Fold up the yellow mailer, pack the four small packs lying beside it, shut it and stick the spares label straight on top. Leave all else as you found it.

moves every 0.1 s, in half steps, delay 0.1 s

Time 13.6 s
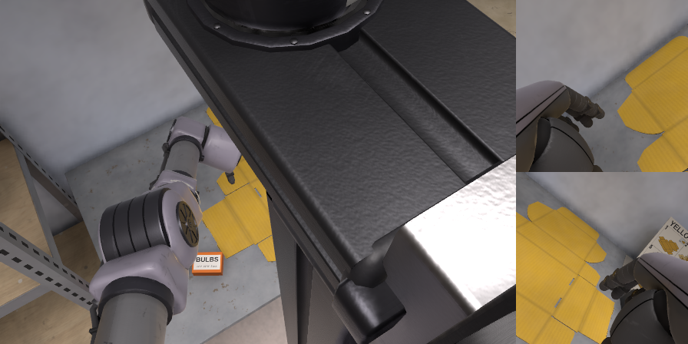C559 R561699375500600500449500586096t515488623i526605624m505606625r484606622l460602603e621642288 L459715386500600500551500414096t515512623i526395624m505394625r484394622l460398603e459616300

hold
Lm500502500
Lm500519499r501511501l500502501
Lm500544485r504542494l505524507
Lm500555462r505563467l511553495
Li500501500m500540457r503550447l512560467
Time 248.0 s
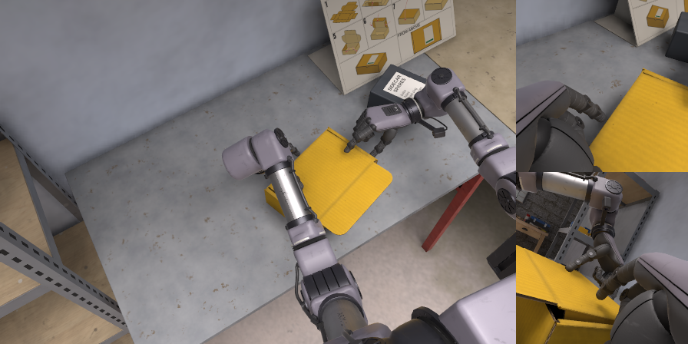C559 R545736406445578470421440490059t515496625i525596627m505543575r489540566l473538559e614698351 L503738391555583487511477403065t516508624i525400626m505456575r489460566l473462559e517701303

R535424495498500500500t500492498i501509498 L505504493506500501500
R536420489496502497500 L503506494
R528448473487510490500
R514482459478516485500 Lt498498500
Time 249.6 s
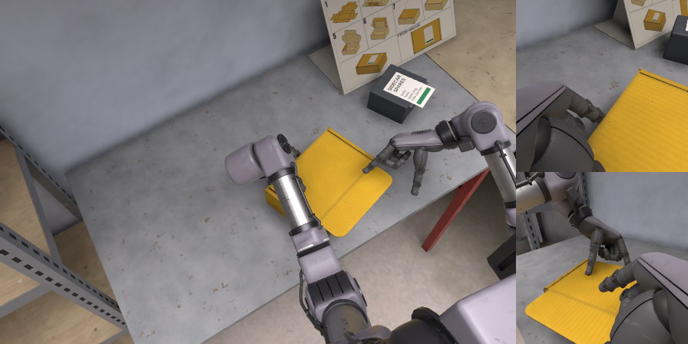C559 R556724374461573444415495552071t515488623i526603625m505543575r489540566l473538559e622712315 L504738391555583489512480403064t516507625i525401627m505456571r489460563l473462557e518701302

R506514456476518483500
R503526460480514485500
R500546470489508490500
R493560481
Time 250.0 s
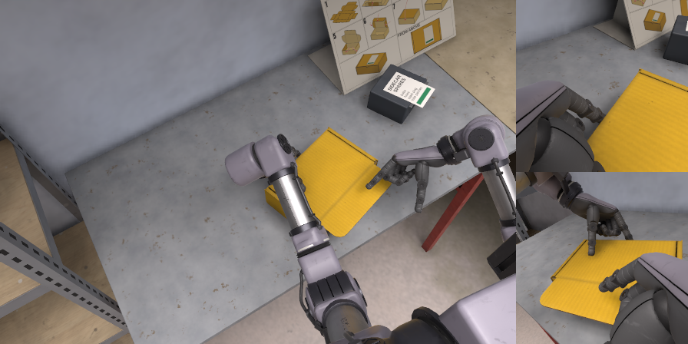C559 R556729366462569438421511560071t515488623i526603625m505543575r489540566l473538559e618713306 L504738391555583489512480403063t516507625i525402627m505456571r489460563l473462556e518701302

R495562489
R499554494
R502548498
R503552496
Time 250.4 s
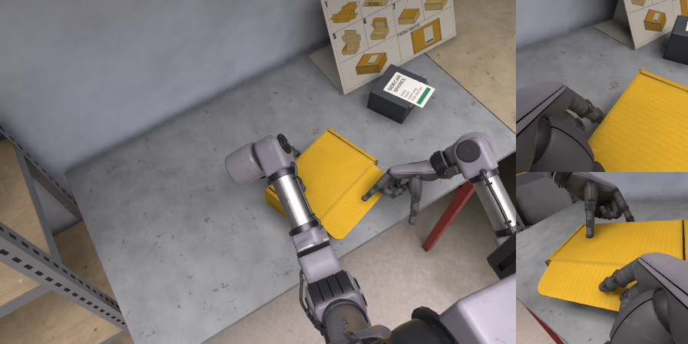C559 R555740365461569439420509560071t515488623i526605625m505543575r489540566l473538559e618713304 L504738391555583489512480403064t517508624i525402627m505456571r489460563l473462556e518701302

R503552496
R502546498
R498538502i500503499
R495530505i501506498 L503506496500502500500
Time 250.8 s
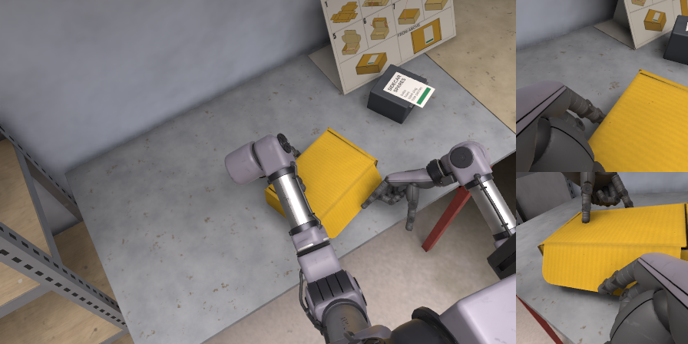C559 R556747365462569438420509560069t515488623i525600626m505543575r489540566l473538559e618713303 L504738391555583489512479403064t517508624i525402627m505456571r489460563l473462556e518701302

R493514505i501509497 L502502498488500496500
R491492507i501511496 L502498502475500493500
R491482509i501512496 L501492506467500491500
R490478511i501513495 L501490506465500491500
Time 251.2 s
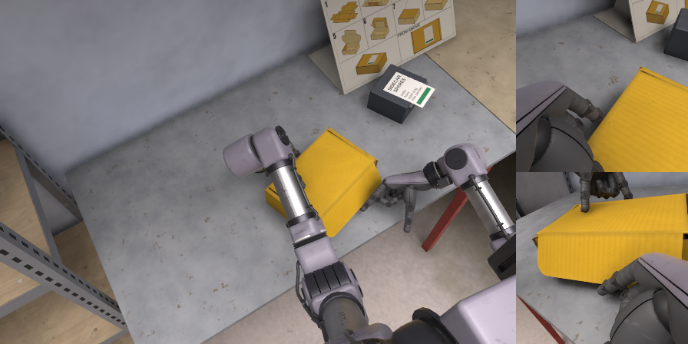C559 R555750365463569438421511560068t515488623i525599627m505543575r489540566l473538559e617713304 L504737392557580480512468406058t515502626i525402627m505456571r489460563l473462556e516699306

R490472511i501514495 L501492506467502491500i500505501r500499500
R488466511i501512495 L499494506469504490500
R488462511i501511495 L497494506473504490500
R489460509i501509496 L497494506475506491500
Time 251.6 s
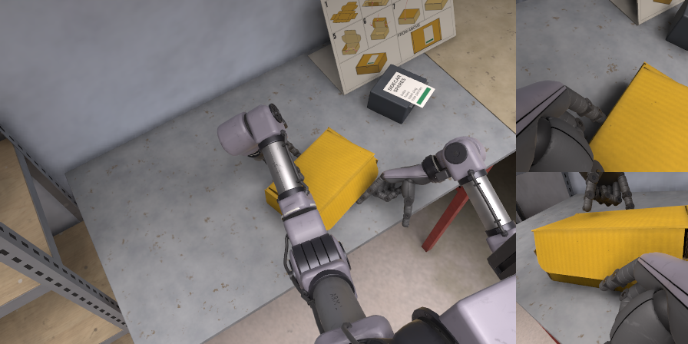C559 R553744366463569438421511560072t515488623i526605624m505543575r489540566l473538559e615713305 L503735393562570463508448415057t515501626i525401627m505456571r489459562l473462556e511691316

R489460509 L499496506481506493500
R487460508 L499496504485506494500m500500499
R482466514 L502498502488504496500
R475474519i501507497 L502498500494502497500r500500499
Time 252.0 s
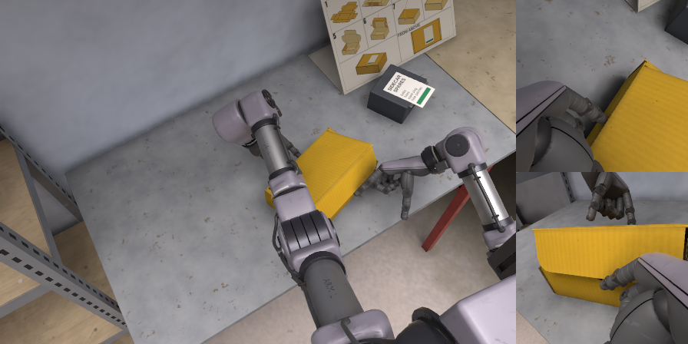C559 R551736368463569438421511560072t515488623i526607624m505543575r489540566l473538559e611712307 L503733394563561452503437423057t515501626i525402627m505456570r489459563l473462556e506681324

R472484525i501506497 L502500498
R472492525
R481496518i500504498 L502500498502500500500
L502500498l500500499
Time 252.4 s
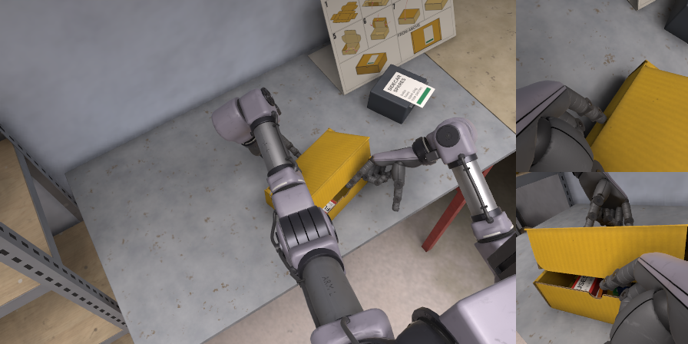C559 R546734372463569438421511560072t515488623i526606624m505543575r489540566l473538559e607711311 L503733394564561452503436423057t515501626i525402627m505456570r489459562l473462556e505681324

hold
hold
hold
Ri501506497 Lm500500499
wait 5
Ll500499500
hold
Ri501506497
hold
hold
hold
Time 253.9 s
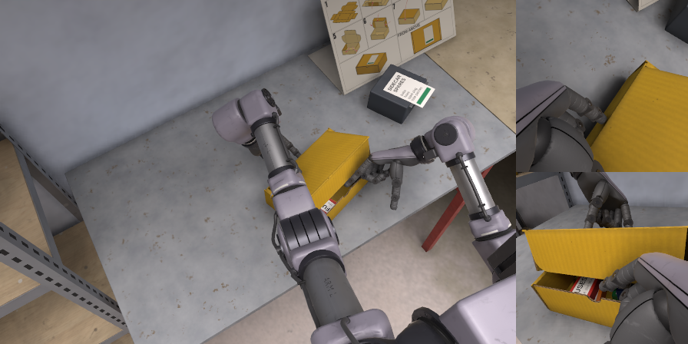C559 R546734372463569438421511560071t515488623i526605625m505543575r489540566l473538559e606711312 L503733394564561453504437422057t515501626i525402627m505456569r489459562l473461556e506682324

hold
Ri501507496
Ri501508496
Ri501508496 L503502496504502501500
R502500498i501508496 L505506493516500504500
R507500495i501508496 L508508489527498510500
R509498491i501508496 L508512483531498510500
R509496491 L508516483531498510500t499495501i500502500
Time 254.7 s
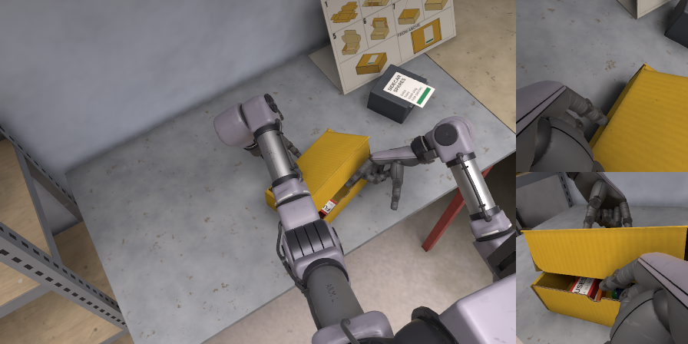C559 R547735372463569438421511560072t515488623i526605624m505543575r489540566l473538559e607711311 L503734393561570462507448415060t516506625i525406627m505456569r489459562l473461556e511690316

R512494489i501509495 L506518485529498508500r500500499
R514492484500500502500 L508520485529498506500t497489502i500502500m500500499l500500499
R517490482i501511495 L511528481529498506500t496486503i500503500
R517486482 L509530481531500506500t495482505i500504501
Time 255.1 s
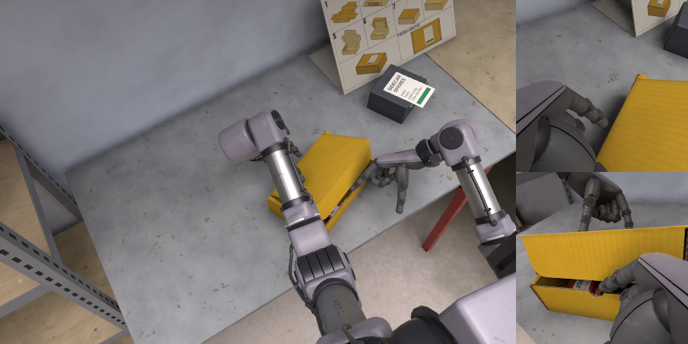C559 R549735370464569438421513560071t515488623i526604625m505543575r489540566l473538559e609712309 L503734393558578475510463408068t521515622i525408627m505456569r489459561l473461555e514696310

R514478486i501512494 L509534481531500506500t494477506i500504501
R512472485i501514493 L511538479529500506500t492475507i500504501
R512468485i502516493 L513542478527500506500t490474507i500504500
R510468487i502519491 L515544478524500505500t488472508i500504500
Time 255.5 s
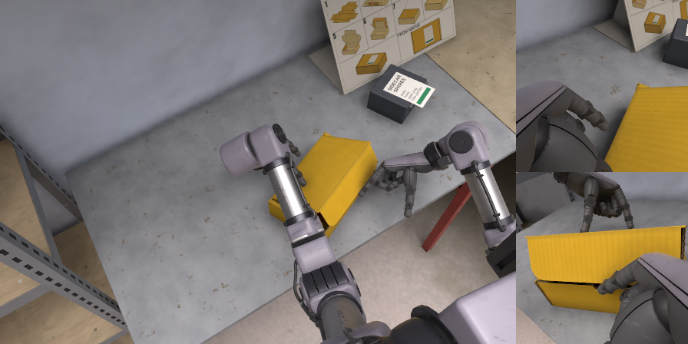C559 R553733367464569437421514560069t515488623i525600626m505543575r489540566l473538559e612712306 L502734393555582487510477403070t528520620i524413629m505456568r489459561l473461555e515700305

Ri502519491 Lt487471509i500504500
Ri502520491 L515544480516500504500t487471509i500504500r500500499
Lt487470509i500504500m500500499
Lt487469509i500504500m500500498r500499498l500500499
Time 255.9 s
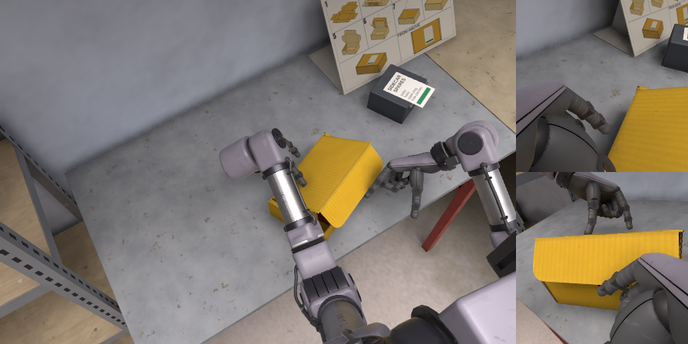C559 R555730365465569437421514560068t515488623i525597627m505543575r489540566l473538559e613712305 L502734393555583489509481402066t530519619i524419629m505456568r488459560l473461555e515701303

L517546480t486468508i500504500m500499498l500499498
Lt486466508i500505500m500499498r500499498
Lt488478506i501490498m500500506r500501506l500501505
Lt486472503i501490497m500500506r500501506l500501505
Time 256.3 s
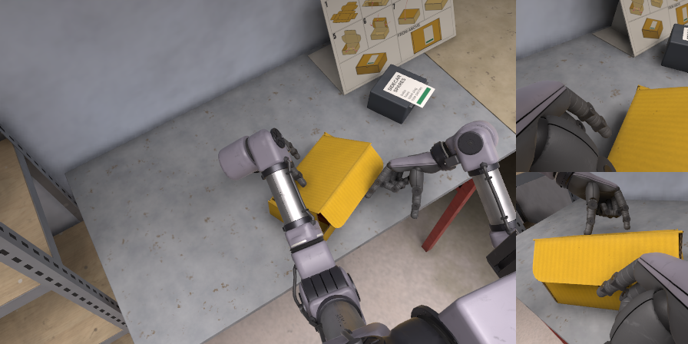C559 R555730365465569437421514560067t515488623i525596627m505543575r489540566l473538559e614712305 L502734393555583489509481402065t531519620i523423629m505456566r488458558l472461553e515700303

Lt484469502i501488497m500500506r500501506l500501505
Lt482469502i501491499m500500504r500501503
R492486501 Lt479476502i501490500
Lt479483502i501490500
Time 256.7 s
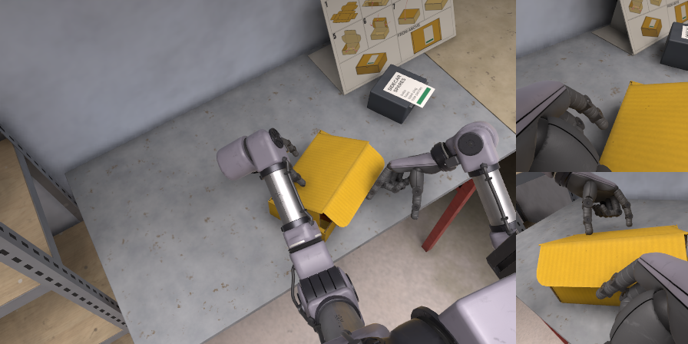C559 R554730365464569437421513560070t515488623i526603625m505543575r489540566l473538559e613713305 L502736391555583488508481402054t522500624i525407626m505456574r489460566l473462559e516702302

Ri500501500 Lt484497501i500494500
Ri499493503 Lt484498501i500497500
Ri499492503 Lt485498501
Lt486498500i500501500
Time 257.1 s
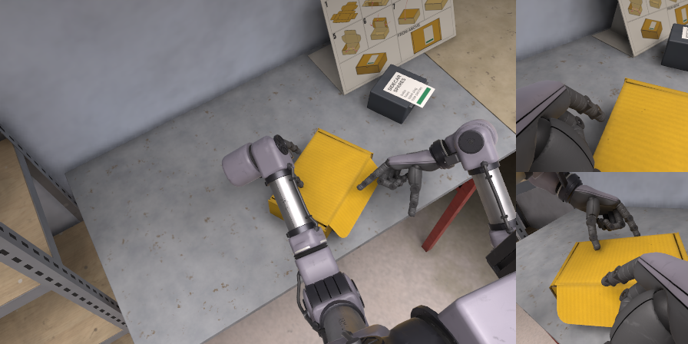C559 R553729366463569438421511560074t515488623i526610623m505543575r489540566l473538559e613712305 L503736392554584493510485402059t517501625i525399626m505456574r489460566l473462559e517702301

Lt486499499
Lt486500498
Lt486501498
Lt486502498
Lt486503497
Lt486504497
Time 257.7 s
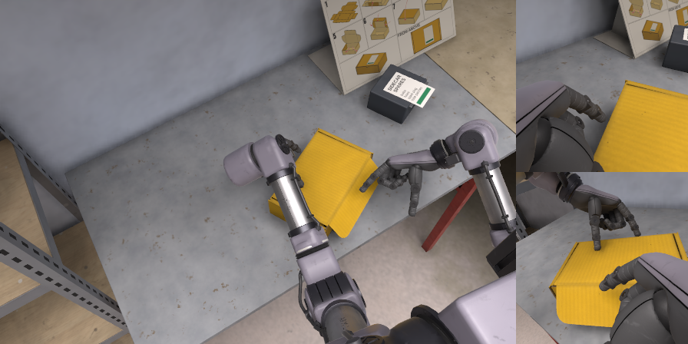C559 R554729366463569438421511560071t515488623i526605624m505543575r489540566l473538559e613712305 L503736393554584494511486402060t515503626i525400626m505456574r489460566l473462559e517702301

Lt486505497
Lt486505497
Lt486504497
Lt487502497
hold
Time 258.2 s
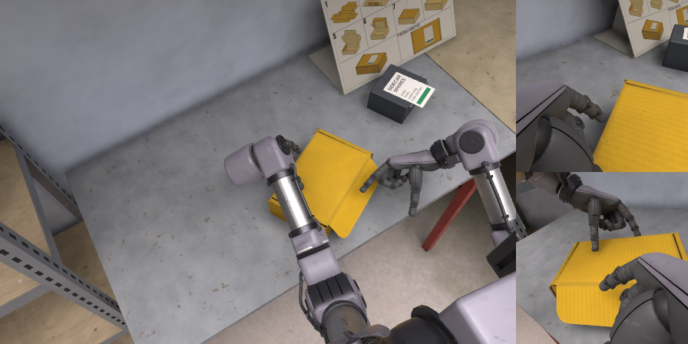C559 R554729366463569438421511560071t515488623i526605624m505543575r489540566l473538559e614712305 L503737393554584494511486402064t514507624i525400626m505456574r489460566l473462559e518702301

hold
Lt488501498
Lt488500499
hold
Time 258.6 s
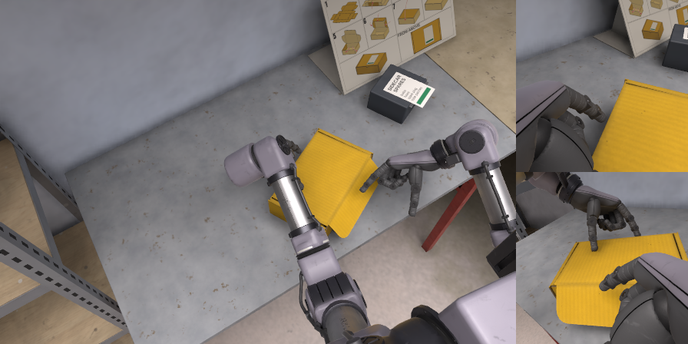C559 R554729366463569438421511560071t515488623i526605624m505543575r489540566l473538559e614712305 L503737393554584494511486402065t514509624i525400626m505456574r489460566l473462559e518702301

hold
hold
Lt489499499
hold
hold
hold
Lt489498499
Lt490498499
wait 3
Lt490497500
hold
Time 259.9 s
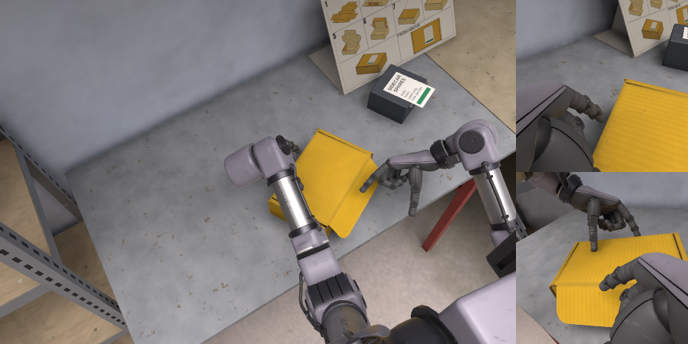C559 R554729366463569438421511560071t515488623i526605624m505543575r489540566l473538559e613712305 L503737393554584493511486402066t514509624i525400626m505456574r489460566l473462559e518702301

Lt491497500
hold
Lt491497500
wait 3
Lt491496499
hold
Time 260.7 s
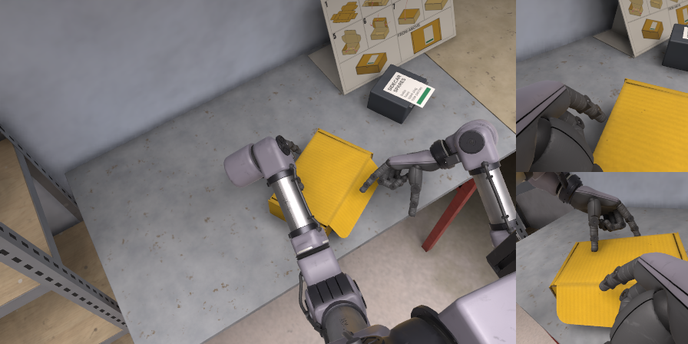C559 R554729366463569438421511560071t515488623i526605624m505543575r489540566l473538559e613712305 L503737392554584493511486402065t515508624i525400626m505456574r489460566l473462559e518702301

hold
hold
Lt491495501
hold
Lt492495501
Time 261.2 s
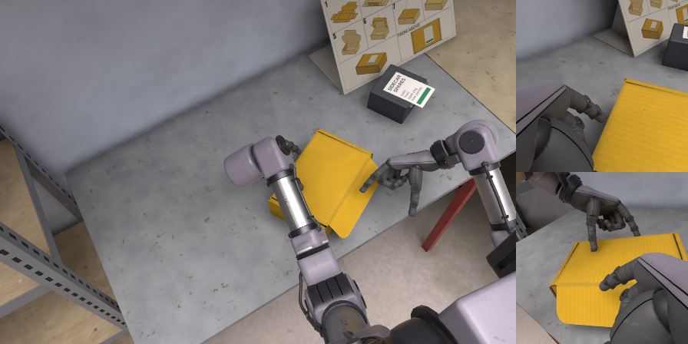C559 R554729366463569438421511560071t515488623i526605624m505543575r489540566l473538559e613712305 L503737392554584493511485402065t515508624i525400626m505456574r489460566l473462559e518702301

L506524485
Lt492495500
hold
hold
hold
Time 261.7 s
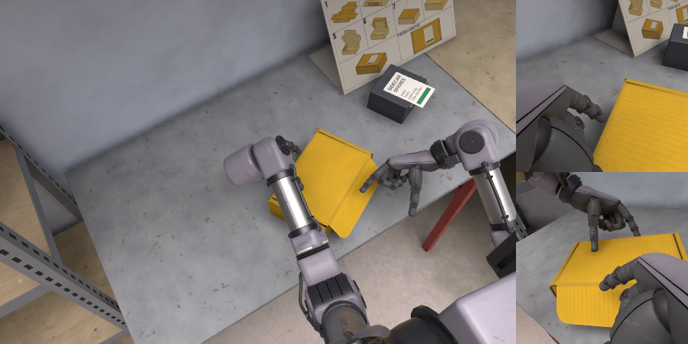C559 R554729365463569438421511560071t515488623i526605624m505543575r489540566l473538559e613712305 L503737392554584493511486402065t515508624i525400626m505456574r489460566l473462559e518702301

hold
hold
Lt492494500
hold
hold
Lt492494501
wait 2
Lt492494501
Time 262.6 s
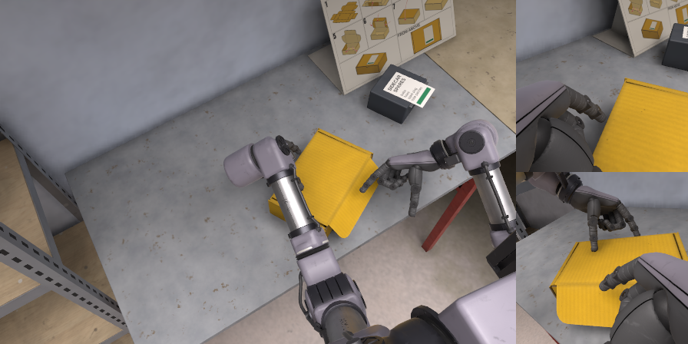C559 R554729365463569438421511560071t515488623i526605624m505543575r489540566l473538559e613712305 L503737392554584493510486402064t515508624i525400626m505456574r489460566l473462559e518702301

hold
hold
Lt492494500
hold
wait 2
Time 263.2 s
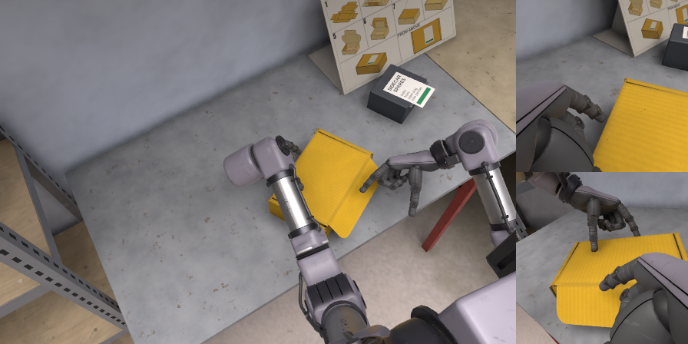C559 R554729365463569438421511560071t515488623i526605624m505543575r489540566l473538559e613712305 L503737392554584493510485402065t515508624i525400626m505456574r489460566l473462559e518702301

hold
hold
hold
Lt492493501
hold
hold
hold
hold
hold
hold
hold
Lt491493501
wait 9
Lt491494500
hold
hold
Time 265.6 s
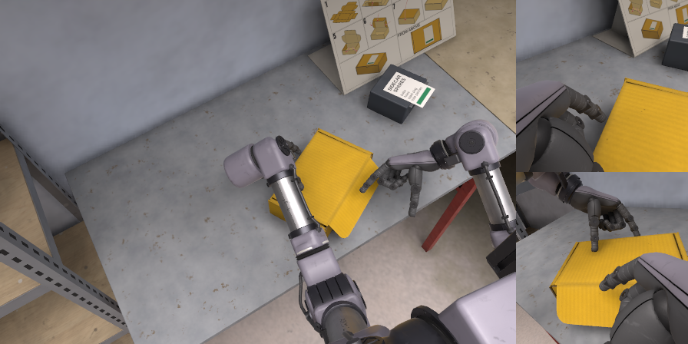C559 R554729365463569438421511560071t515488623i526605624m505543575r489540566l473538559e613712305 L503737392554584493510486402065t515508624i525400626m505456574r489460566l473462559e518702300

hold
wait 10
Lt491493501
hold
hold
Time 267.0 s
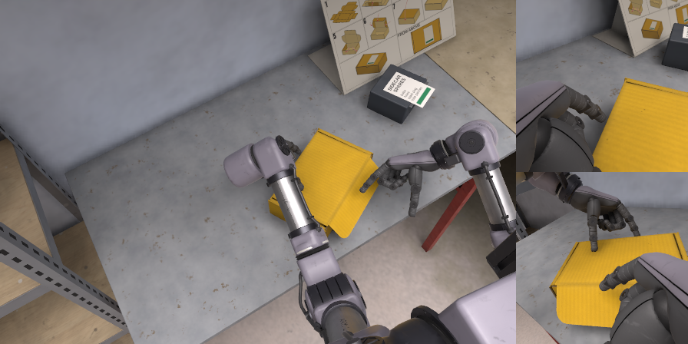C559 R554729365463569438421511560071t515488623i526605624m505543575r489540566l473538559e613712305 L503737392554584493510485402065t515508624i525400626m505456574r489460566l473462559e518702301

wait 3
Lt491494500
hold
hold
R510510503500494500500 L506524489504500499500
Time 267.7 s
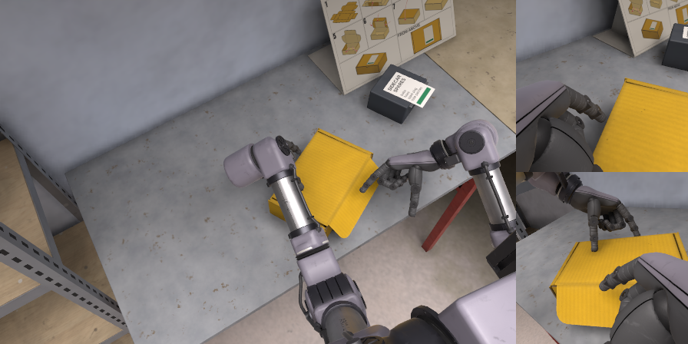C559 R554729365463569438421511560071t515488623i526605624m505543575r489540566l473538559e613712305 L503737392554584493510486402065t515508624i525400626m505456574r489460566l473462559e518702301

R515518510500486500500 L505524491501500496500
R520522517500482500500 L507522495499500494500
R518522517500484500500 L506518497499502494500
R518520515500484500500 L505516497499502494500
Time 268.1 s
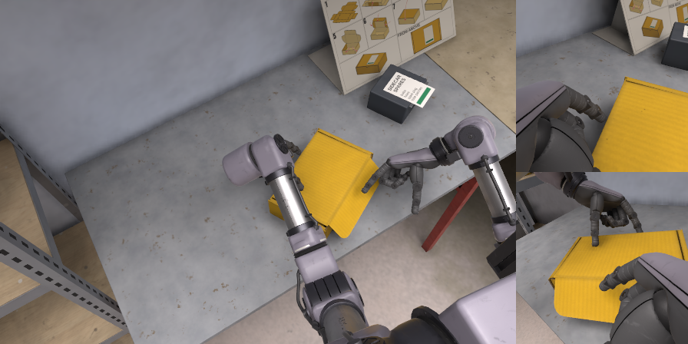C559 R556731368468569435416511553071t515488623i526605624m505543575r489540566l473538559e617712311 L503737392556582491510482402066t514509624i525400626m505456574r489460566l473462559e516701302

R516522514500484500500 L502514498499500494500t493492501
R511530510500490500500 L502512498501500494500t494492501
R506540503500496500500 Lt495491501
R502546498 Lt496490502
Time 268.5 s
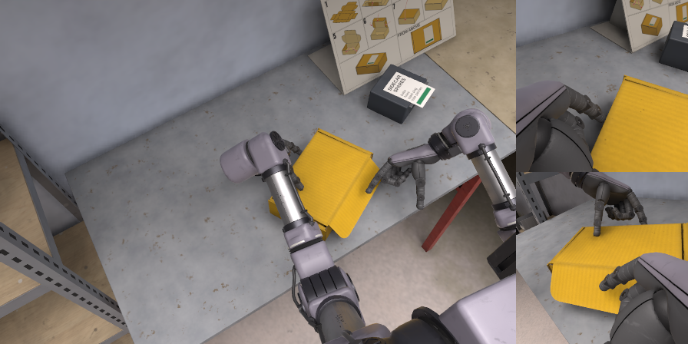C559 R559736371474569432411511545071t515488623i526605624m505543575r489540566l473538559e619712317 L504738393560579488509478403067t512510623i525400626m505456574r489460566l473462559e514700304

R500544500 Lt497490502
R500544500 Lt497490502
R498540500 Lt498489502
R496534499 Lt498489502
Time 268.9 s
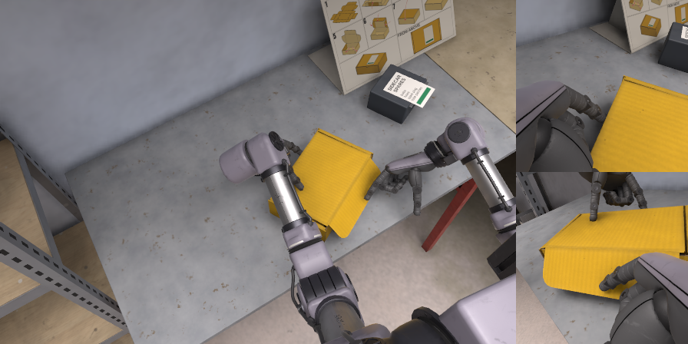C559 R559746371474569432411510544071t515488623i526604625m505543575r489540566l473538559e619712317 L504738393560579488509478403066t512510623i525400626m505456574r489460566l473462559e514700304

R494524503 L503510496502500500500t499488502
R491508505i501505498 L500506498488500496500
R489490507i501507498 L498500500475498491500
R489478507i501508497 L495494503471498490500t500490502
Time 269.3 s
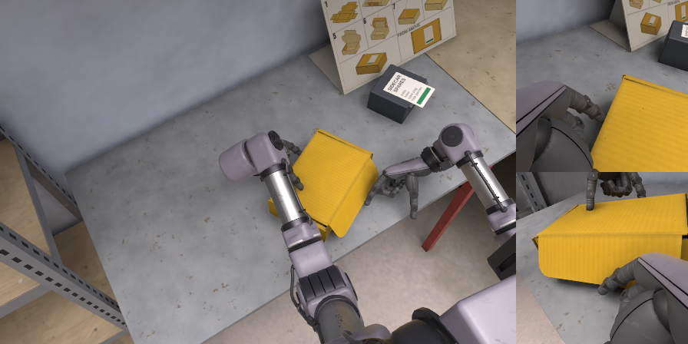C559 R559750371474569432411511544069t515488623i525600626m505543575r489540566l473538559e618712318 L504738392561578484508474404064t513507624i525399625m505456574r489460566l473462559e513699305

R491472507i501506498 L494490503469498490500
R491468505 L494490501471498490500t502502500
R489464505i500501499 L494492499473494488500t503508499i500502501
R487462504i500499500 L495492495475488489500t502509499i500503501
